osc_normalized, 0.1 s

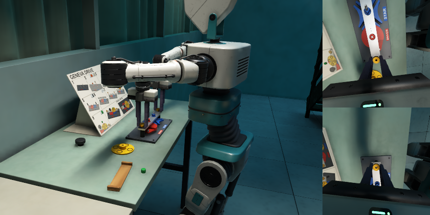R 364 -25 77, 0 0 -100, -100 -4 0, 25. L 306 212 76, 0 -1 -100, -98 -21 0, 25. Base. Camera -357 1173 541, 48 -82 -31, -86 -52 3

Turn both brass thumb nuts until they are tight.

[-0.002, -0.001, -0.001, -0.001, -0.003, -0.350, 1.00, -0.002, -0.001, -0.001, -0.001, 0.000, -0.353, 1.00, 0.000, 0.000, 0.000]
